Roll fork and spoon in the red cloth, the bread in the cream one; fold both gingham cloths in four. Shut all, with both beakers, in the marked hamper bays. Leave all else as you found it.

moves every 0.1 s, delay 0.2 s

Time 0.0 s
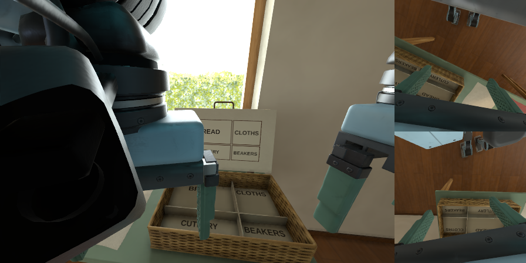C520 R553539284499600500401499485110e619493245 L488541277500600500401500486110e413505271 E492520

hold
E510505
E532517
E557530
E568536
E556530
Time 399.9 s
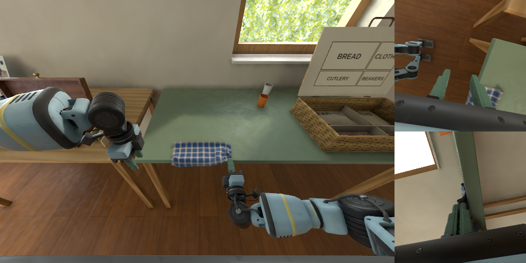C545 R536632338500500600500600500002e606599273 L450604316500600500500500600040e380546281 E500545

R487500493 B507487500
R489501494 B507488500
R489501494 B506489500
R490499495 B505490500
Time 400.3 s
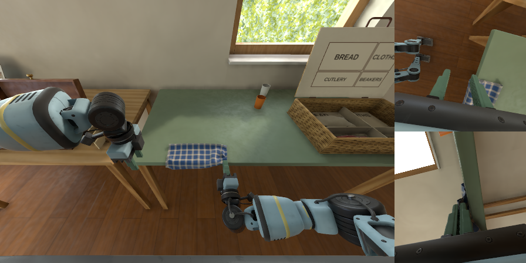C545 R530632335500500600500600500002e601601275 L449604316500600500500500600040e380546281 E500545

R491499496 B504492500
R493500497 B503494500
R496500498 B503495500
R497500498
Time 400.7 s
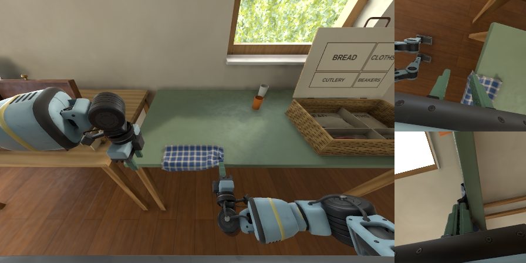C545 R526632333500500600500600500002e598603275 L449604316500600500500500600040e380546282 E500545

hold
hold
L500500500500501500490
L506501504500503500500
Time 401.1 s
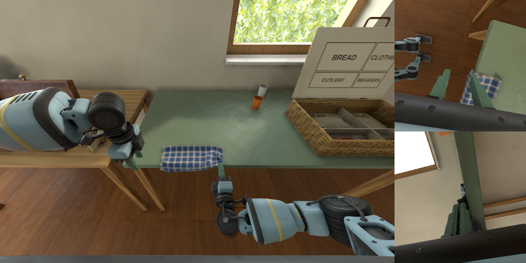C545 R525632333500500600500600500002e597604275 L449604316500600500500500600040e380546282 E500545

L513502509500507500500
L519502515501511501500
L523503518501513501500
L526503519501514501500
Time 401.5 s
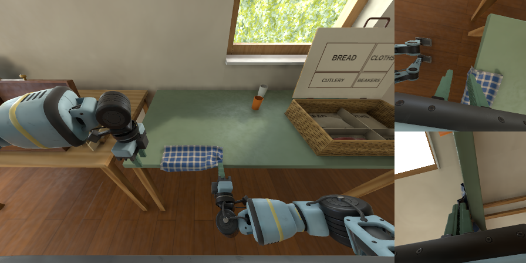C545 R525632333500500600500600500002e598604275 L453604319500600500507500600030e383546284 E500545

L526503519502515501500
L525503520502515500500
L525503520501515500500
L525503519501515501500e527498514
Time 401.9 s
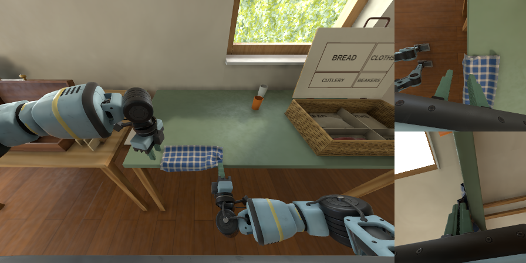C545 R525632333500500600500600500002e598604275 L464606327499600502529498596030e394547292 E500545

L526503519502515501500
L526503519502514501500
L526503519501514500500
L525503520501515500500
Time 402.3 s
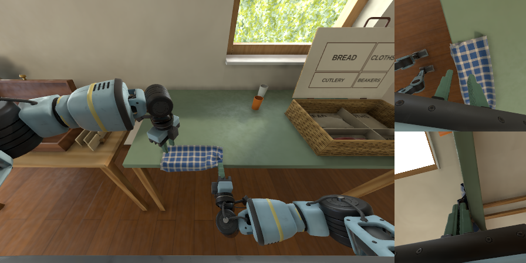C545 R525632333500500600500600500002e598604275 L475607336498600504550497587030e405547298 E500545

L525503520502515501500
L526503519502515501500
L526503519501514501500
L526503519501514500500
